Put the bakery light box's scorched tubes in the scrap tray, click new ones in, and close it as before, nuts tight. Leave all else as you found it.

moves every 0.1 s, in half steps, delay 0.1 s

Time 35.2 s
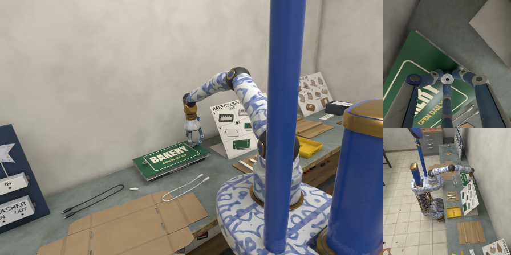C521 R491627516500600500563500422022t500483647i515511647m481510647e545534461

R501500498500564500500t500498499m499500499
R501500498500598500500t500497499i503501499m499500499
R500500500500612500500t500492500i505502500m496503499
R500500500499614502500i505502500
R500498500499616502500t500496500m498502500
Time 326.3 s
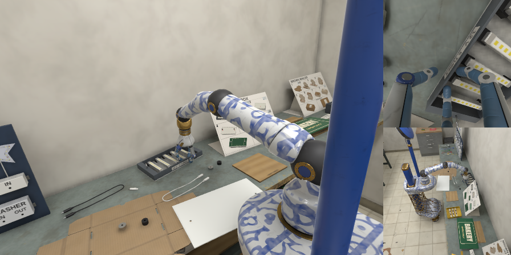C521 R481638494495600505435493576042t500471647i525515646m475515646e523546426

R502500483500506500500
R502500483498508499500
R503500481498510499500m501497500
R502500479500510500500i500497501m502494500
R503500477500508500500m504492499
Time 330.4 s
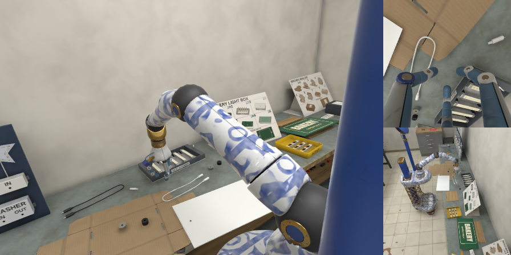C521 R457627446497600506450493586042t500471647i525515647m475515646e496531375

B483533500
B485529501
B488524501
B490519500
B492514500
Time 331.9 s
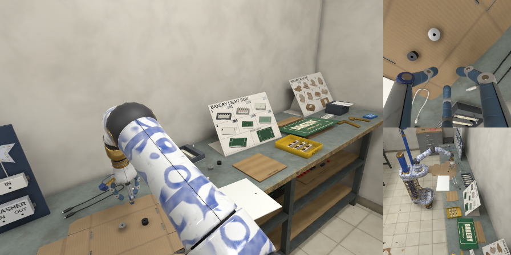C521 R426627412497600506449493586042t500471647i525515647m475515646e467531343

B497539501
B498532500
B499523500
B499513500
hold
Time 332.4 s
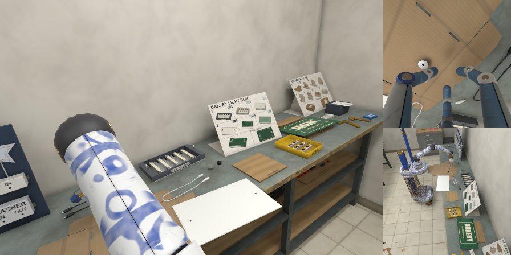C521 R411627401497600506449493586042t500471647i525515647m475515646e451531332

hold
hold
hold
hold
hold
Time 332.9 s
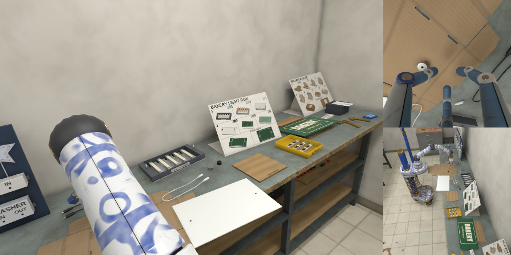C521 R410627400497600506449493586042t500471647i525515647m475515646e450531332

R535504494495538518500t500502500i499499500m502499500
R570508488491576534500t500505498i493496497m506496498
R600506484488590539500t500501500i499499500m501499500
R612506481484590537500
R620508481481586535500
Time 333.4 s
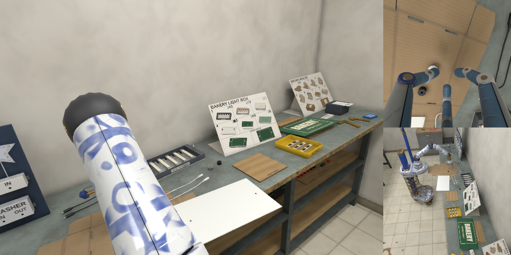C521 R422628397480598506494492600034t500474646i521512645m478512646e462521331

R626508482481582535500
R629508481482578533500
R627508480480576532500
R627508480479574534500e600486500
R627506480482572533500e594492494
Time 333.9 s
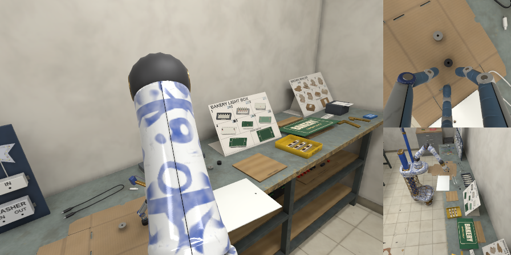C521 R452630393459590515560515578038t500473647i523513647m476513646e491510332

R625506479482570533500
R624506481484566534500
R624508481488564535500
R625508479490562535500
R623508478492560536500
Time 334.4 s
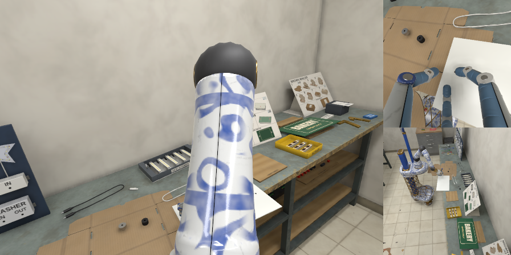C521 R486631388447578533585548521038t500473647i524513647m476513646e516510330

R623508478495558538500
R623508478500556538500
R622508477503554540500
R614508478509552541500
R607508478513548543500
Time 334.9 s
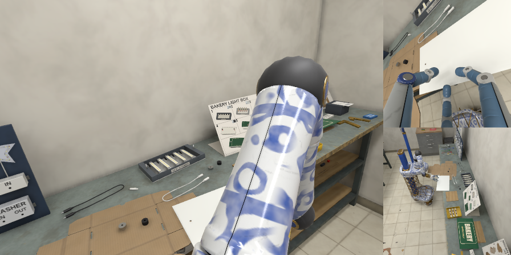C521 R520633383449561560561576475038t500473647i524513647m476513646e539518326

R588510480517544544500
R569510483521540541500
R537506490515526526500
R511502497
hold
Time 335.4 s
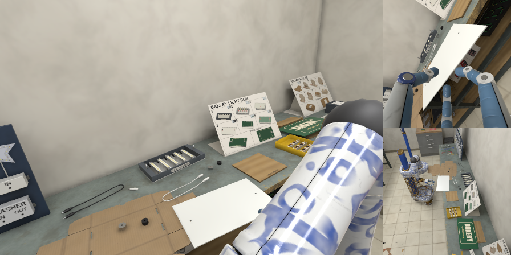C521 R545635378461533586514594471038t500473647i524513647m476513646e560533319

hold
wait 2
R497498501
R497498501
hold
hold
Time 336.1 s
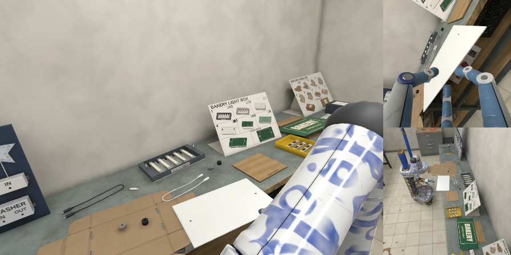C521 R545634378462531587513595472038t500473647i524513647m476513646e560533319

Rt500509500i511506500m490506500
Rt500521499i522513500m478513500
Ri521512500m479513500
hold
hold
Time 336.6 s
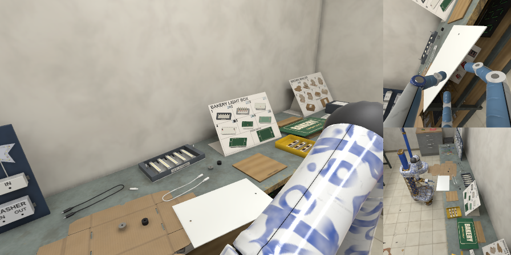C521 R545634378462531587513595472054t500490646i541524647m459524647e560533319

Rm498501500
hold
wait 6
R481510501506500506500
R460524503511500508500
R452528504513500509500
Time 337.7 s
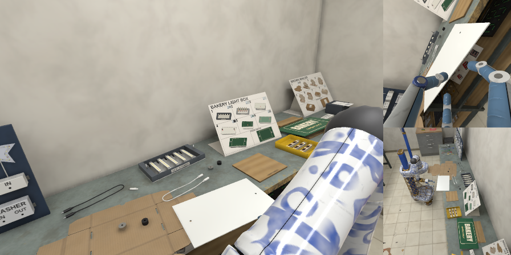C521 R542636379461527588510596475060t500494646i546527647m453527647e561535319

R454526505512500511500
R457524508511500508500
R464520517510500507500
R473510524
R479504530502500501500
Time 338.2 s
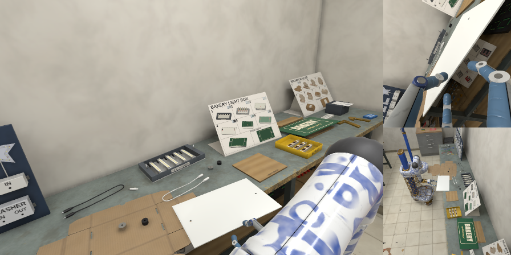C521 R531642382460515590502599484060t500494646i546527647m453527647e565550323

R484502534
R485500535
R485500535502500501500
R485498533
R488492526
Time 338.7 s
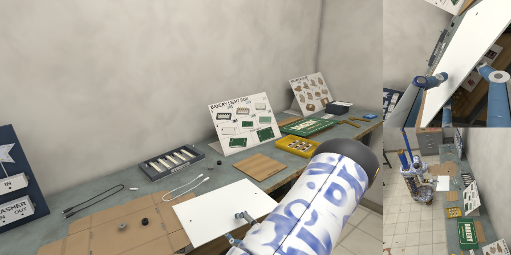C521 R527642390459514590502599486060t500494646i546527647m453527647e562552328

R492486514
R496480507498500499500
R498476504
R500484500498500499500m499499500
Ri501500499m499498500
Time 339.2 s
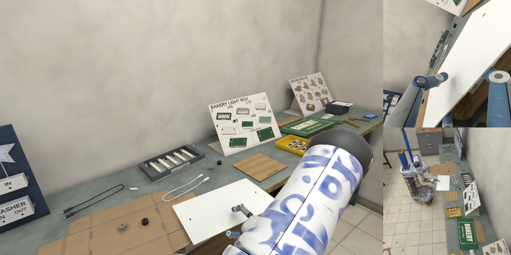C521 R525638394459515590503599485060t500494646i547527647m453528647e559548329

R500498500m499497500
hold
Rt500509494m499496499
R500500500t500526477
Rt500533462m500497499
Ri500500501m501498500
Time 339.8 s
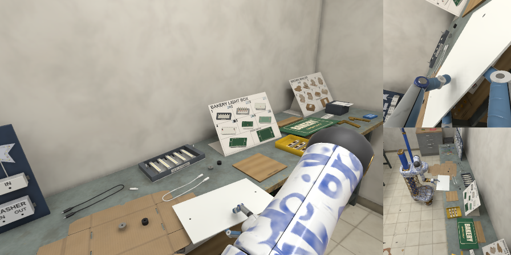C521 R525638394459515590503599485060t500506637i547527646m452526646e559547329

Rt500519465i499498501m502496501
Rt500516454i498492502m503490502
Rt500516455i497486501m504483502
Rt500516459i496477501m505474502
Rt500516461i494469500m508468501
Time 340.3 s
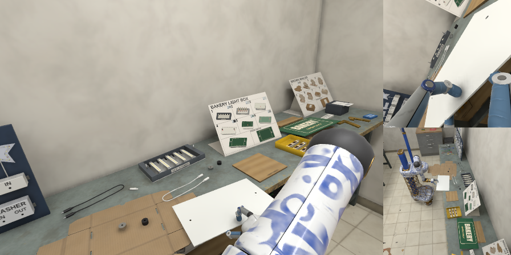C521 R525637394459513590503599486078t500520618i549536646m451536646e560548329

Ri490467499m511466500
hold
hold
hold
R500490500499502502500
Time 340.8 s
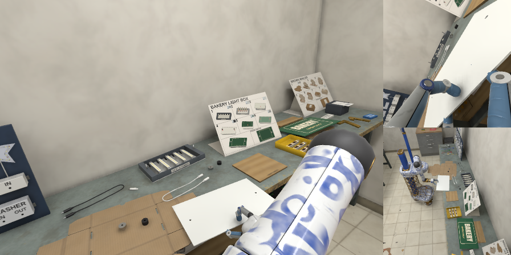C521 R525638394459513590502599487072t500517619i548531647m452532647e560548329

R503480499503502504500
R503476499504500505500
R501474498507500504500
R501472498507500504500
R502472496509500505500
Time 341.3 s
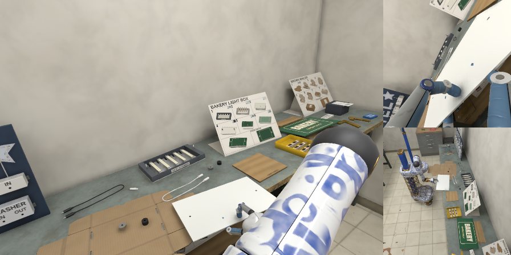C521 R525633394459509591500600490073t500518619i548532647m452532647e560546327

R502472496512500504500
R501474498510500503500
R501474498509500505500
R501476498511500506500
R503484499
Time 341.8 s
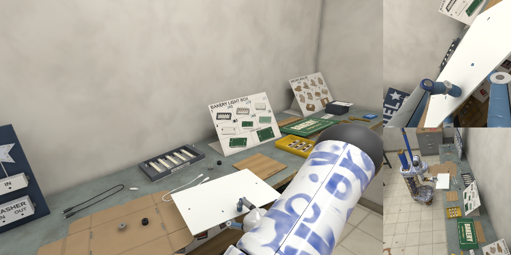C521 R526625394459501591497600498074t500519619i548533647m451533647e561544325

hold
hold
hold
hold
R498500499502500501500
B501495500
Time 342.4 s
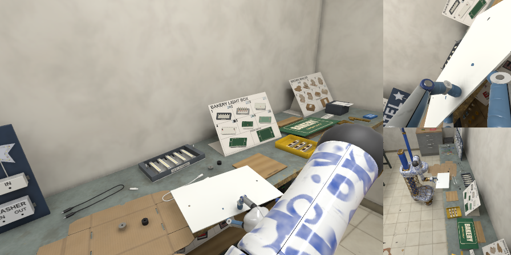C521 R526624393459498591495600500075t500519619i548533647m451533648e561544324

R500498500 B502489500
B503488500
hold
R496498498
hold
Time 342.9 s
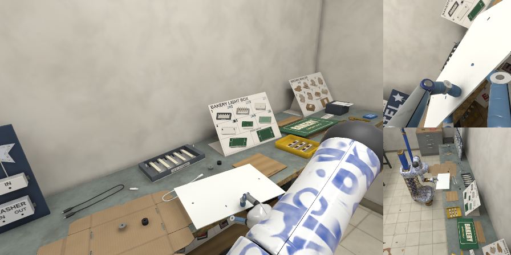C521 R529624397459498591495600500075t500519619i548533647m451533648e564544327

hold
hold
hold
R487492525500496500500
R473486554498494499500
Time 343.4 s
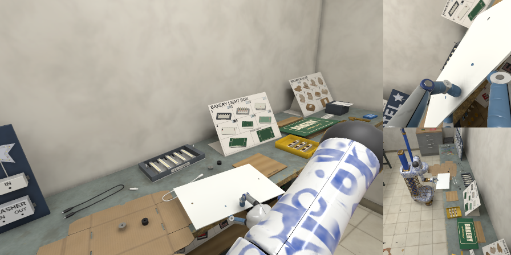C521 R529624396459498591495600501074t500519619i548533647m451533648e564545327

R461480572497494496500
R454476582497494496500
R451474587496494498500
R447474590496494498500
R444474590496496498500
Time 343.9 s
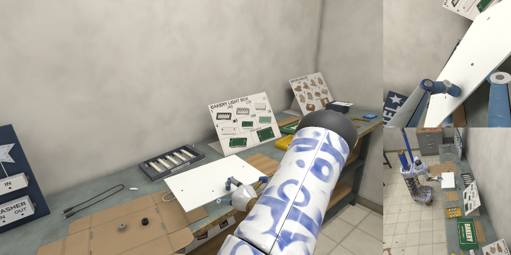C521 R518619416453501588497600497074t500518619i548533647m452533648e555540335

R444476590497496496500
R443478589497496496500
R441480588496496498500
R441482588496496498500
R441484588497496496500
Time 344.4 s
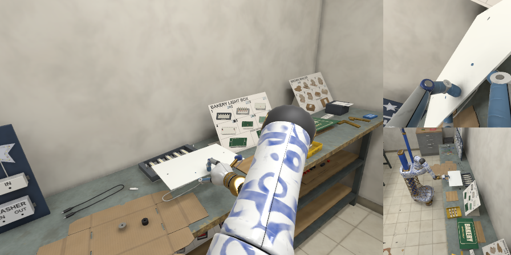C521 R502614440449505586500600494074t500518619i548533647m452533648e543540345

R439486588497496496500
R437490587497498496500
R437496587497498496500
R437502587495498497500
R440510581496498495500
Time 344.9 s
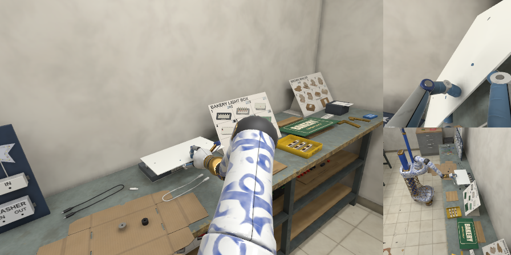C521 R485612465445510583504600491074t500518619i548533647m452533648e529549354

R441514575497500496500
R451520562497500496500
R461520547497500496500
R479512527
hold
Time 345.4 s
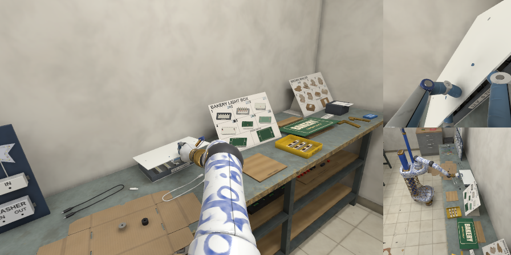C521 R470617483443516580508599487075t500519619i548534647m452533648e513567361

R502498501
hold
hold
hold
hold
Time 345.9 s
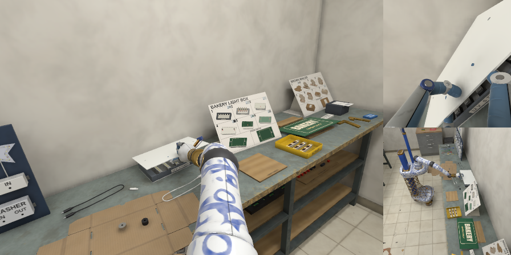C521 R469617484443516581508599486075t500519619i548534647m452533648e511569362

hold
R500504500500498500500
R499510502
R499512502
R500512500
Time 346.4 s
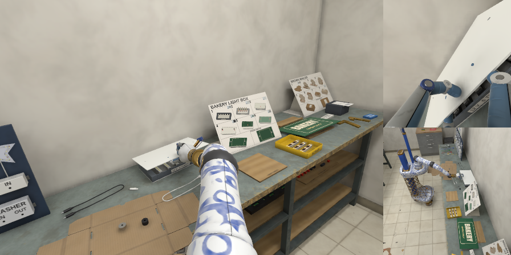C521 R469618484443516580509599486074t500519619i548533647m452533648e511571362

R499508502
R499504502
R502504501502498501500
R505502503502496501500
R504500502
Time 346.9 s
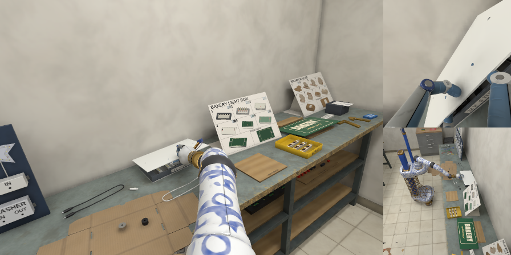C521 R469621485442516580509599486074t500519619i548533647m452533648e510575362

R501500498
R500500496
R498500495500504500500
hold
R496496495502504501500
